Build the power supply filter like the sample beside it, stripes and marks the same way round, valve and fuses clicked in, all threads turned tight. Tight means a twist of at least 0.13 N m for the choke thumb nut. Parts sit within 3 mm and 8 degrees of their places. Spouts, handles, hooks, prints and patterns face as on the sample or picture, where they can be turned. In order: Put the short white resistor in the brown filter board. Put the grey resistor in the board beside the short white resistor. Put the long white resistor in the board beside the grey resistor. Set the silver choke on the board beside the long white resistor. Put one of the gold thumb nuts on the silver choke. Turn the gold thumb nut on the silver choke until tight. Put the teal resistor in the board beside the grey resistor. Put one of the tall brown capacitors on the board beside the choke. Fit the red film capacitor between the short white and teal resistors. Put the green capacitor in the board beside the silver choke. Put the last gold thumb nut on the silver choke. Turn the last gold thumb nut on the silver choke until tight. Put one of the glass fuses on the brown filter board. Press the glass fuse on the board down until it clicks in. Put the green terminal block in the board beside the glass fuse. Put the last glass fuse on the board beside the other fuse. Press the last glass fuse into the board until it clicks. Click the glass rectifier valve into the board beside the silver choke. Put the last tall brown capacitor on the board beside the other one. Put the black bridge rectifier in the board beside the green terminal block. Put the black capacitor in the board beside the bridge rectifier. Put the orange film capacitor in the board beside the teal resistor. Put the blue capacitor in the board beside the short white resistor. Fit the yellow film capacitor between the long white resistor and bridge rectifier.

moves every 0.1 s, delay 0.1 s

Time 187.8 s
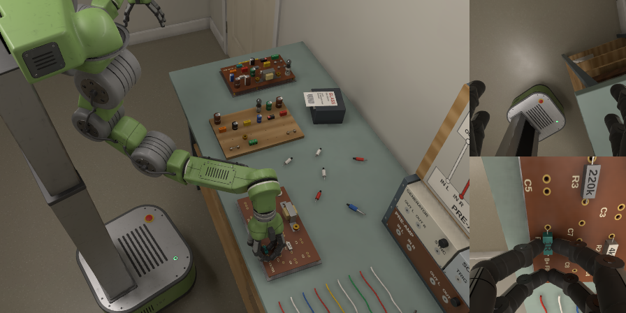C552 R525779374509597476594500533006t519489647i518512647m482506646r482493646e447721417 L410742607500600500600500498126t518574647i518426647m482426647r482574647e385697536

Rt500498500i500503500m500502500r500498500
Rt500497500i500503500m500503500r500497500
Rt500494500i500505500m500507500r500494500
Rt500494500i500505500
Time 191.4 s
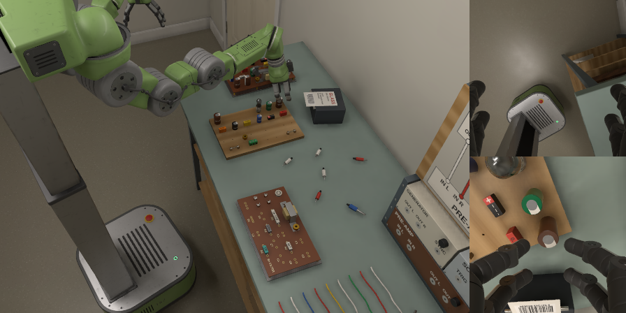C552 R546771531525597499503501600035t519474647i518525647m482526647r482475647e479697475 L410742607500600500600500498126t518574647i518426647m482426647r482574647e384697535

hold
hold
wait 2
R500499497
R500499496
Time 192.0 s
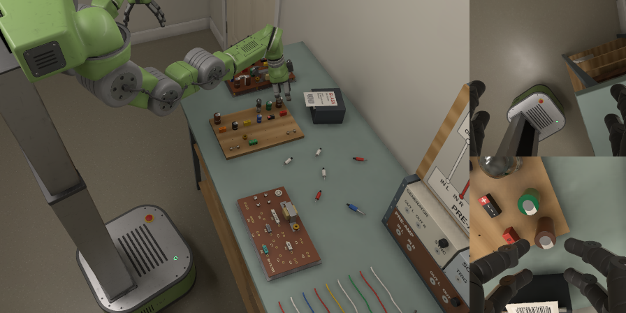C552 R547771531526597499503500600035t519474647i518525647m482526647r482475647e479697475 L410742607500600500600500498126t518574647i518426647m482426647r482574647e384697536

hold
hold
R500498498
hold
hold
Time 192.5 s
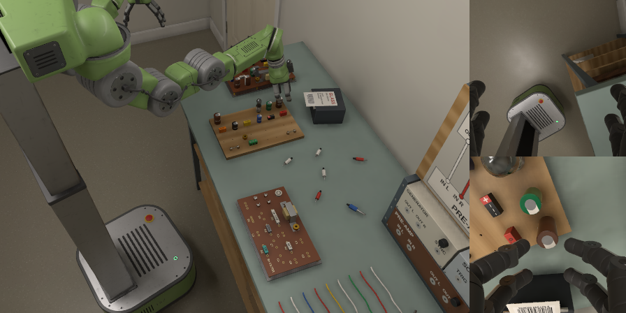C552 R547771531525597499503500600035t519474647i518525647m482526647r482475647e479698475 L410742607500600500600500498126t518574647i518426647m482426647r482574647e384697536

R500504498
R500509498
R500511498
R500509498
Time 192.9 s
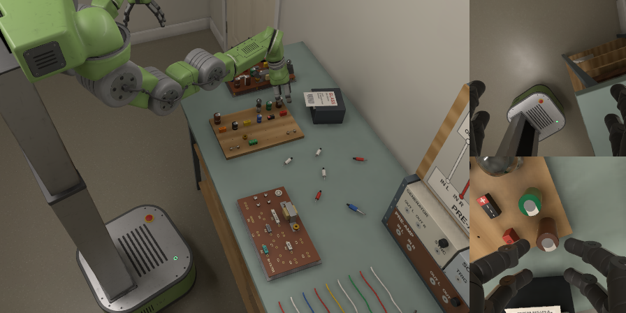C552 R547774531525597499503500600035t519474647i518525647m482526647r482475647e479698475 L410742607500600500600500498126t518574647i518426647m482426647r482574647e384697536

hold
R499501498
hold
Rt500504500i500497500m500497500r500503500
Rt500509500i500491500m500491500r500508500
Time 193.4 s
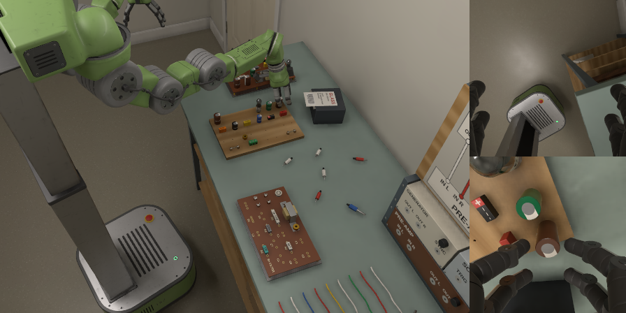C552 R547776531525597499503500600035t519474647i518525647m482526647r482475647e480698476 L410742607500600500600500498126t518574647i518426647m482426647r482574647e384697536

Rt500512500i500488500m500488500r500512500
Rt500504499i500495499m500495499r500505499
Rt500506497i500491496m500492497r500508497
Rt500509496i500486494m500490495r500510495
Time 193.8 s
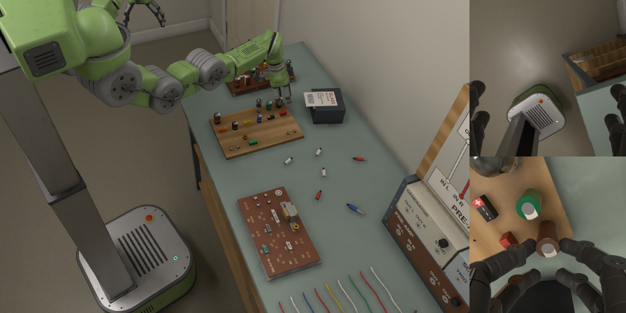C552 R547775531525597499503500600022t519482647i518519647m482516646r482484646e480698476 L410742607500600500600500498126t518574647i518426647m482426647r482574647e384697536

R499499498
Rt500510497i500486496m500493498r500507498
Ri500486495m500497499
Rr500502500
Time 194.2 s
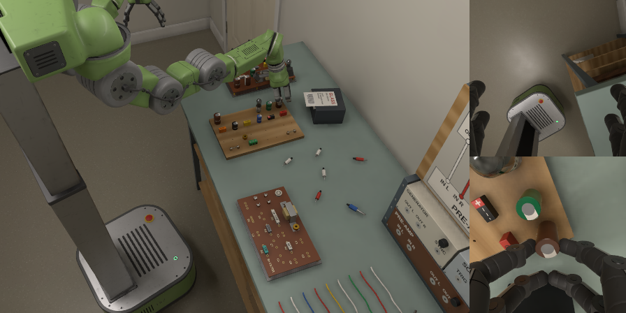C552 R547776531525597499503500600020t519483647i518518647m482507643r482493642e479698476 L410742607500600500600500498126t518574647i518426647m482426647r482574647e384697536

hold
R499497498
R499487498
R499477495500501500500
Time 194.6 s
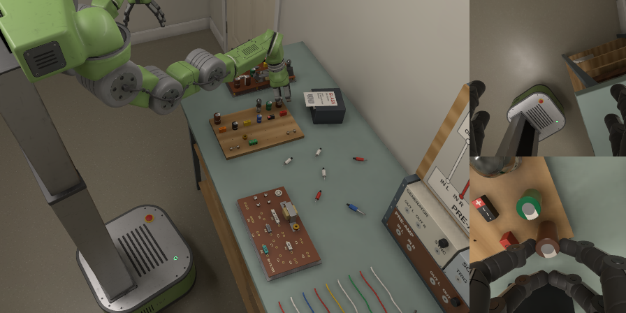C552 R547775531525597499503500600019t519483647i518518646m482507643r482493643e479698475 L410742607500600500600500498126t518574647i518426647m482426647r482574647e384697536

R500472477500507500500
R500474456500513500500e491513473
R500481439500518500500e489519465 Le501500501
R501488431500521500500
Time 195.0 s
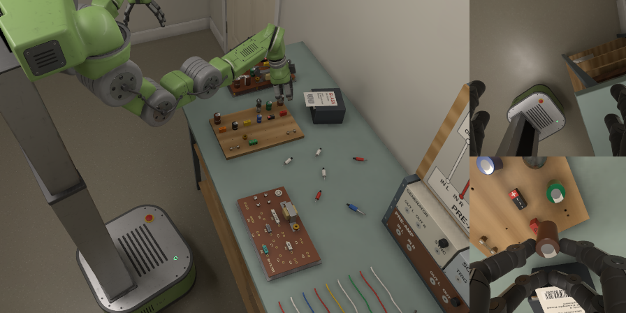C552 R547764520526597497515499599019t519483647i518518646m482507643r482493643e476700469 L410742607500600500600500498126t518574647i518426647m482426647r482574647e384697535

R501494427499522501500
R502496428499522501500
R502496428499522500500
R501496429499522500500
